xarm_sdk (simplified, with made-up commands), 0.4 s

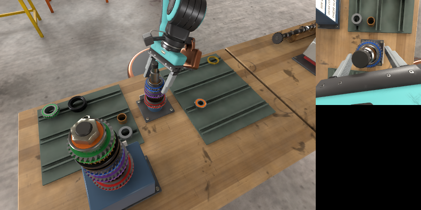R 649 -291 142, 16 -43 -89, -94 -34 0, 83. Camera 1014 -424 559, -54 21 -82, 34 94 1
arm.set_servo_cartesian([648.6, -290.8, 142.3, 180.0, -27.2, -69.9])
arm.set_gripper_position(641)

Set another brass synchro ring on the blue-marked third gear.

arm.set_servo_cartesian([620.7, -228.1, 169.5, 179.8, -26.8, -82.0])
